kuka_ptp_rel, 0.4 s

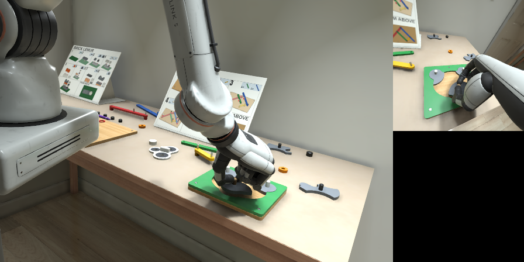R joints 91 32 131 -61 -42 63, 215 -454 35, 31 12 -94, 49 -87 6, 0, tips 25 52 154, 26 80 156, 9 64 89, -14 60 80, -31 60 72. Torso joints 556. Base. Camera -452 -454 369, 94 15 -30, 19 -98 9

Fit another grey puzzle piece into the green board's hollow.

PTP_REL {A1 -0.19, A2 0.12, A3 0.14, A4 0.57, A5 -0.04, A6 -0.45}
